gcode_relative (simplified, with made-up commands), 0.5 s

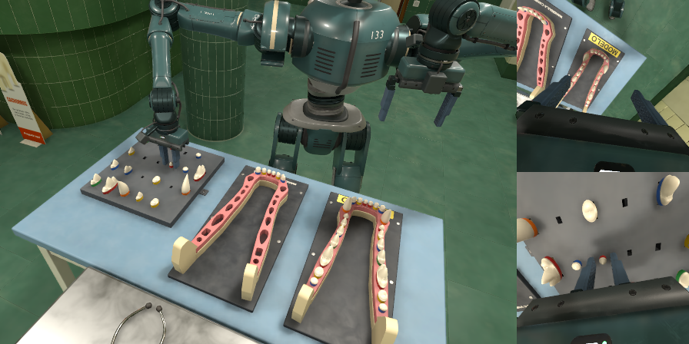R 288 -487 19, 0 0 -100, -30 -95 0, 27. L 417 100 320, 0 0 -100, 0 100 0, 110. Base. Camera 1074 -199 677, -76 -2 -64, -8 99 6

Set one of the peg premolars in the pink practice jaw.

T1 G91 G1 X0.2 Y0.1 Z-3.6 A0.0 B0.0 C0.0 S0.3
